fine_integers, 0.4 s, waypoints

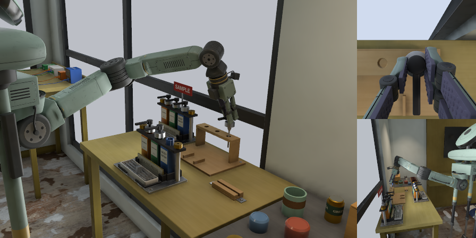R 770 -398 169, 39 -11 -92, -27 -96 0, 20. Camera -271 -987 545, 75 59 -32, 62 -78 2
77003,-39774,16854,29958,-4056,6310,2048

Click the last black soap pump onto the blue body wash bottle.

75713,-39342,23369,29967,-4048,6331,1172
